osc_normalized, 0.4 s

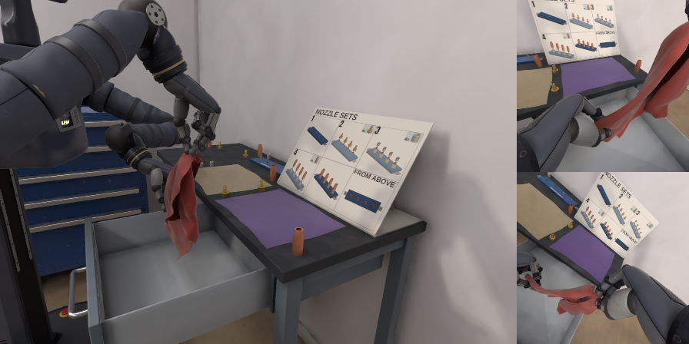R 454 -267 1020, -13 -5 -99, 92 37 -14, 0, tips 15 41 123, 24 53 125, 6 46 124, -10 43 56, -22 42 51. L 385 -134 843, 13 -59 -80, -96 -27 4, 0, tips 15 -37 125, 25 -49 125, 7 -51 126, -10 -43 56, -22 -41 51. Base. Camera 496 -831 1147, 15 94 -30, 99 -14 3

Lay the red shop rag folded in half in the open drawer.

[0.003, -0.001, -0.143, 0.000, 0.000, 0.000, 1.00, 0.000, 0.000, 0.000, 0.000, 0.000, 0.000, 0.000, 0.000, 0.000, 0.000, 0.000, 0.000, 0.000, 0.000, 0.000, -0.064, 0.220, 0.084, 0.246, 0.115, 0.023, 1.00, 0.000, 0.000, 0.000, 0.000, 0.000, 0.000, 0.000, 0.000, 0.000, 0.000, 0.000, 0.000, 0.000, 0.000, 0.000, 0.000, 0.000, 0.000]
